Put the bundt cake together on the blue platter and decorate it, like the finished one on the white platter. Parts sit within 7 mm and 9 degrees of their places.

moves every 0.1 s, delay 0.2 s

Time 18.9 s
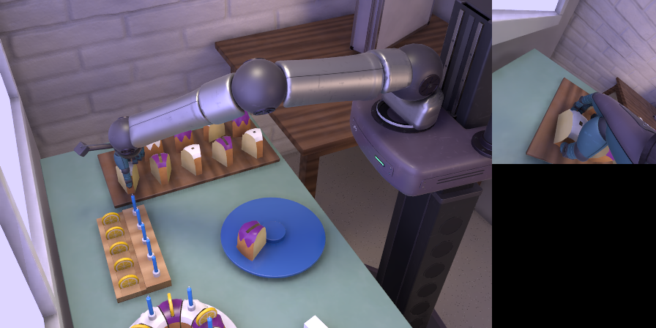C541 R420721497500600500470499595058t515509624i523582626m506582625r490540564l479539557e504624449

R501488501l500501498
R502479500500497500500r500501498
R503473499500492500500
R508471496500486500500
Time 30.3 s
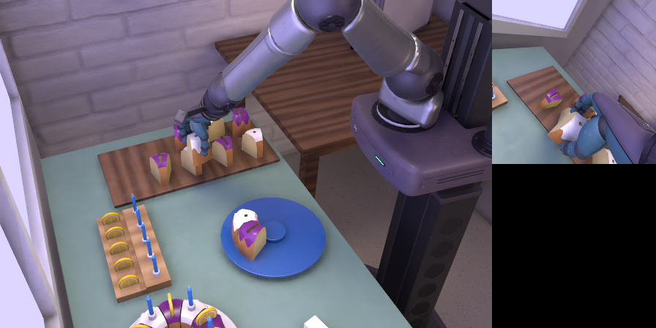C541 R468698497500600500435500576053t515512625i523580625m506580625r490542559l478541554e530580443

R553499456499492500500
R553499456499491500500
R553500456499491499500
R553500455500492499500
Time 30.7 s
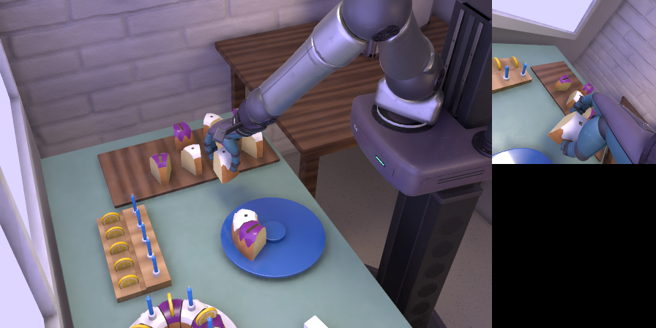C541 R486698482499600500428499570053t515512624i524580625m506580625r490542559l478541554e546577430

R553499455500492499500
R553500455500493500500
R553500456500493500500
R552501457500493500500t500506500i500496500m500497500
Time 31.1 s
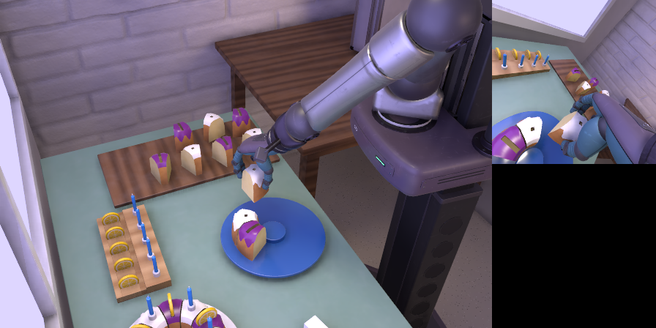C541 R504698466500600500422500562052t515513624i524580625m506580625r490542559l478541554e567576420

R551502458500493499500
R545503463499493499500
R534505472499493499500
R521504483499494500500
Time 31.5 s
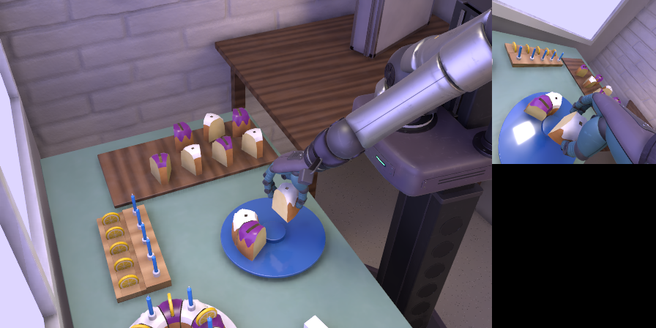C541 R521698451500600501417499556052t515513624i524579625m506580625r490542559l478541554e595579417

R510503492500496500500
hold
R501500500500499499500
hold
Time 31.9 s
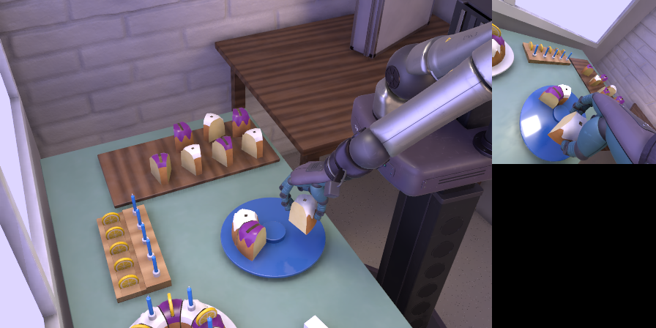C541 R529700445499600500414499551052t515513624i524579625m506580625r490542559l478541554e608580419

hold
hold
hold
hold
R499500501
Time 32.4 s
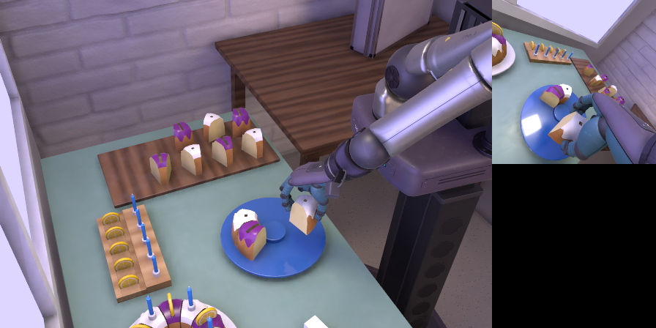C541 R529700445500600500413500550051t515513624i524579625m506579625r490542559l478541554e608580419

hold
hold
hold
R498506502500501499500
R497513503500502498500
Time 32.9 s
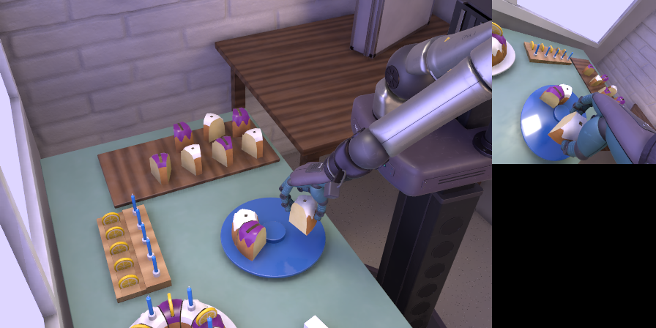C541 R529700445500600500413500550051t515513624i524579625m506579625r490542559l478541554e608580419

R496527503500502498500
R496537503
R497540503t501506500
R498536503
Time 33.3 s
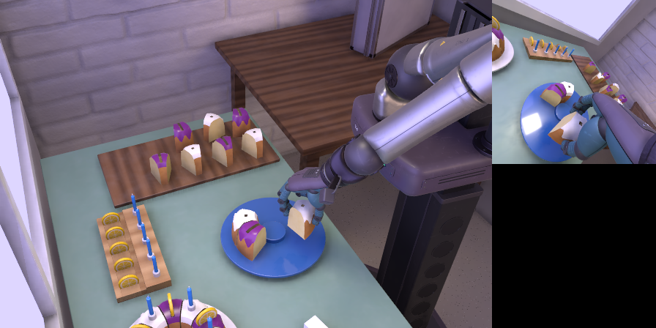C541 R528706446502600500414501552051t515513624i524579625m506579625r490542559l478541554e603582416

R498527503
R499520503t501504500i500498500
R499512502t500501500i500499500m500499500
Rt500499500i500501500m500501500
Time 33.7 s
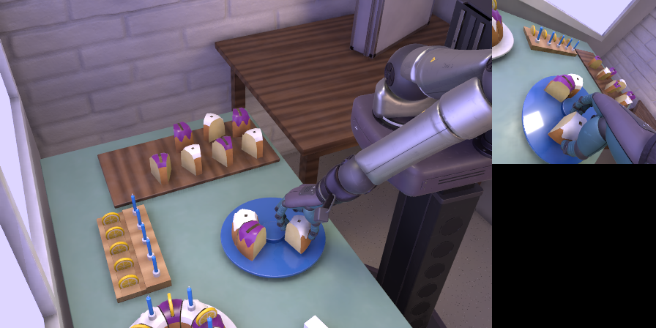C541 R527718446502600500414502552051t515513625i524579625m506579625r490542559l478541554e595593407

Rt500497500i500503500m500504500
Rt500495500i500505500m500506500
Rt500493500i500508500m500508500r500499503l500500502
Rt500495500i500506500m500505500r500499505
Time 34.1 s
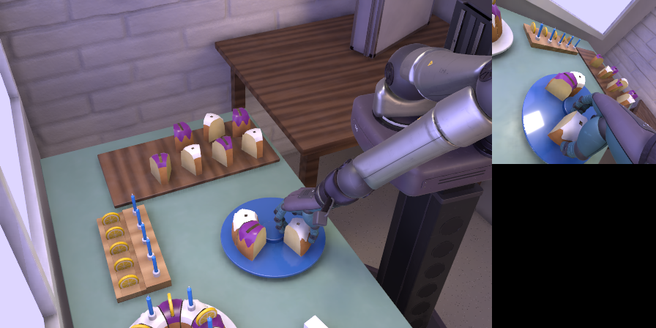C541 R527720447502600500414502552057t515510625i524581625m506582625r490542559l478541554e593596405

Rt500498500i500503500l501498503
Rr500499503l501498503
R500495501t500497500i500504500m500504500r500500502l501499503
R500488501r500500502l500500502
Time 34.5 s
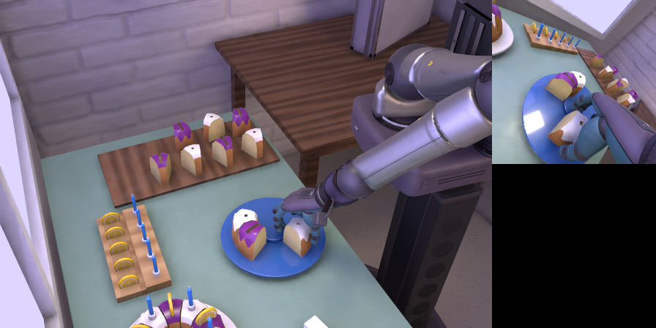C541 R527720446502600500414502552068t515505625i524588625m506588625r490541564l479540557e593596405

R500474502
R500458502500501500500
R492452508500505500500
R478458517500511500500e492464526
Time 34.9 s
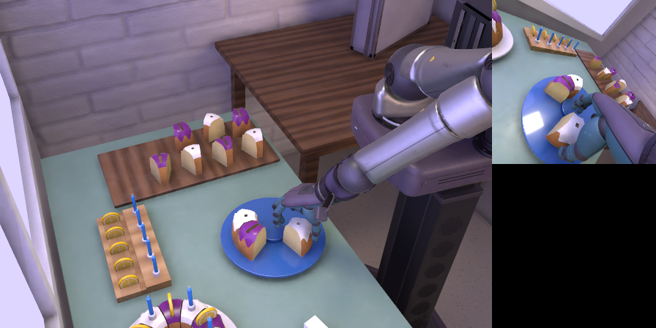C541 R526715446502600500414502552074t515502625i524592625m506592625r490540566l478539559e594593407

R463471529500514500500e464477514
R451485536500514501500e443489505
R446495539500512501500
R445501540500512501500
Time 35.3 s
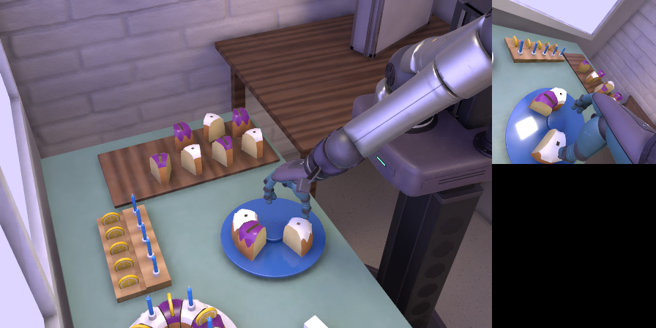C541 R519701452502600500421502561075t515502625i524592625m506592625r490540566l478539559e593580416

R445504541500512501500
R445505541500512501500
R445505541500512501500
R445505541500512501500
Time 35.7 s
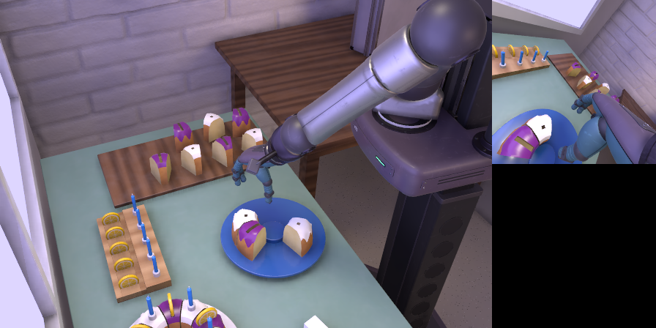C541 R500702465502600499431502572075t515502625i524592625m506592625r490540566l478539559e569580417

R446505541501513500500
R446505541501513501500
R446505540500512501500
R446505540500512501500
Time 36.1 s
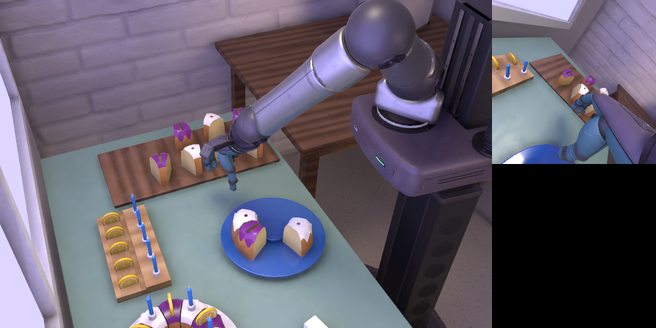C541 R480704478501600500442501581075t515502625i524592625m506592625r490540566l478539559e547584422

R446505540500511501500
R446505540500510501500
R447506540500509501500
R448506539500510500500
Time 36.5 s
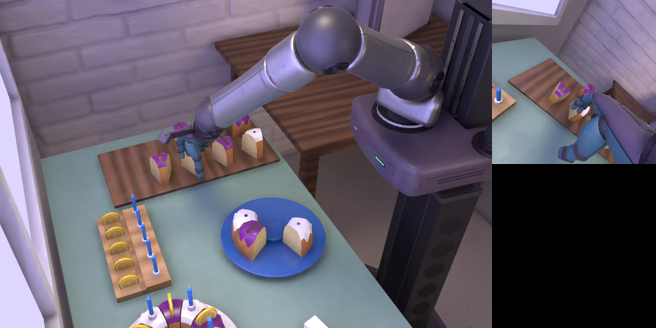C541 R462706491501600500454501589075t515502625i524592625m506592625r490540566l478539559e530591430

R455507534500510500500
R466507525500511501500
R480505516500509501500
R490502508
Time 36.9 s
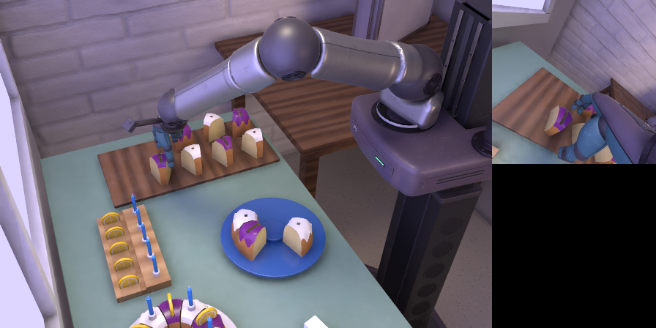C541 R444708504501600500464501593075t515502625i524592625m506592625r490540566l478539559e516600440

hold
R500500501
hold
hold
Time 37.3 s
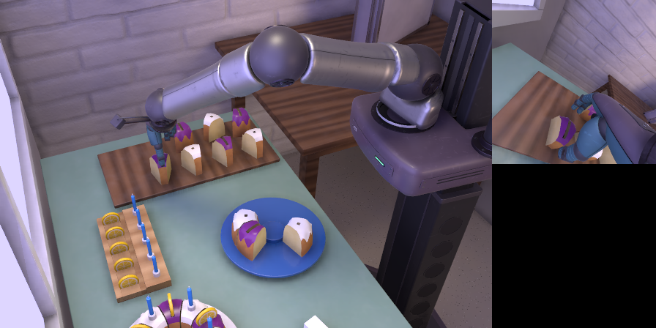C541 R440709506500600500471500596075t515502625i524592625m506592625r490540566l478539559e512605443

hold
hold
hold
R502499501
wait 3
R501505500
